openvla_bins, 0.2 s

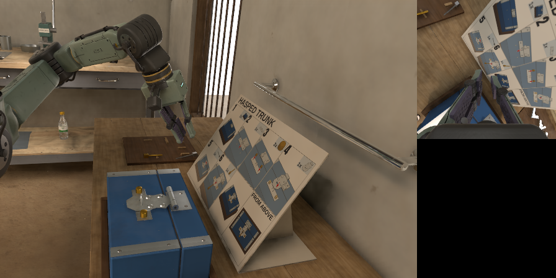R -57 -19 789, 33 78 53, 93 -17 -34, 18. Base. Camera 1298, 10 -92 -38

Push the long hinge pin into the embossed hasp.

130 122 164 150 150 141 37 128 128 128
